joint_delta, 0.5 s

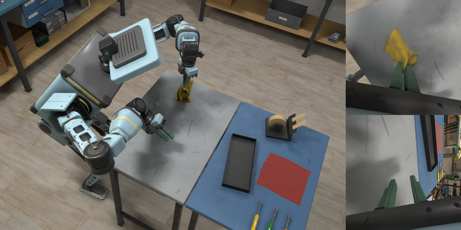R joints 147 41 -99 137 -126 88 9, 517 -141 898, 77 0 -64, 64 0 77, 30. L joints 151 38 -88 102 -68 103 -67, 494 176 960, 0 1 -100, 74 -68 -1, 6. Torso joints 241. Base. Camera 757 -1000 2061, -17 64 -75, 94 32 6

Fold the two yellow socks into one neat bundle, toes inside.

R497499497500496499502500 L541472576415540599177501 T502 B500500500
